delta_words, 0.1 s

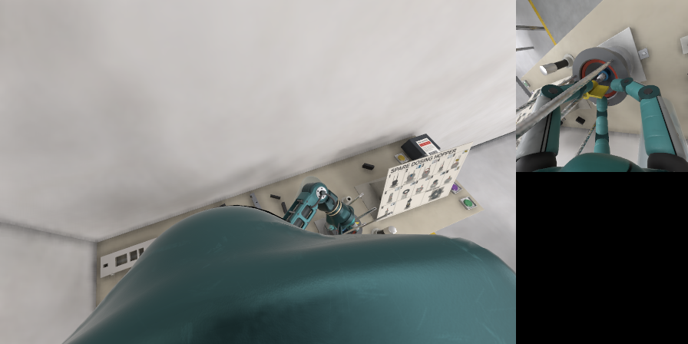R 328 771 184, 42 91 -5, -71 36 60, 28, tips 0 -25 153, 21 12 153, -15 9 153. Base. Head -20 62. Camera 1700, 0 88 47, 100 0 0

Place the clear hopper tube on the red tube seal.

R right 0 close 8t500500500i500500500m511493497 B500500500
